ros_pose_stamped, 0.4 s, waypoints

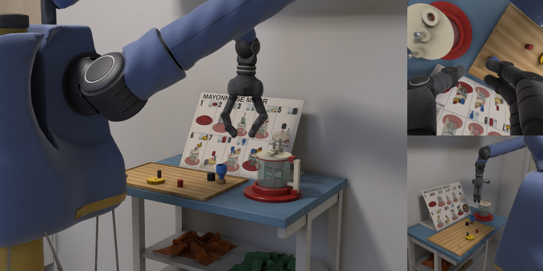R 603 -220 189, -3 3 -100, -57 82 4, 33, tips 0 -29 177, 15 27 178, -15 27 178. Camera -806 -1283 514, 74 65 -19, 66 -75 0
pose: {position: {x: 0.6035, y: -0.2200, z: 0.1888}, orientation: {x: 0.300, y: -0.954, z: -0.017, w: 0.009}}
gripper: {position: 0.0333}
thumb: {thumb_x: 0.0000, thumb_y: -0.0285, thumb_z: 0.1772}
index: {index_x: 0.0152, index_y: 0.0272, index_z: 0.1784}
middle: {middle_x: -0.0152, middle_y: 0.0274, middle_z: 0.1780}

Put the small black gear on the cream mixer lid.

pose: {position: {x: 0.5909, y: -0.1090, z: 0.0861}, orientation: {x: 0.451, y: -0.892, z: -0.029, w: 0.013}}
gripper: {position: 0.0335}
thumb: {thumb_x: 0.0000, thumb_y: -0.0286, thumb_z: 0.1771}
index: {index_x: 0.0152, index_y: 0.0273, index_z: 0.1783}
middle: {middle_x: -0.0152, middle_y: 0.0271, middle_z: 0.1787}
